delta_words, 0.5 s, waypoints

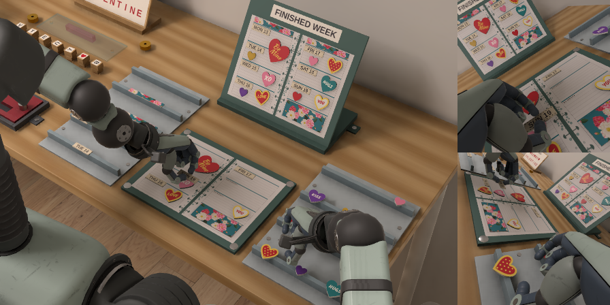R 97 980 769, -38 92 2, -5 -4 100, 23, tips 14 15 91, 14 64 91, 6 36 62, -8 34 55. L -77 978 930, 31 93 -21, -58 1 -81, 3, tips 14 -26 91, 15 -48 92, 6 -37 58, -8 -35 51. Base. Camera 1011, 0 70 71, 100 0 0

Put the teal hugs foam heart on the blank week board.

R right 69 down 1 near 73 tipnear 2 open 1t500499501m500500499r500500499 L right 58 down 13 near 21 tipaway 0 close 3t500497499i500502498m500500500r500500500 B500500500
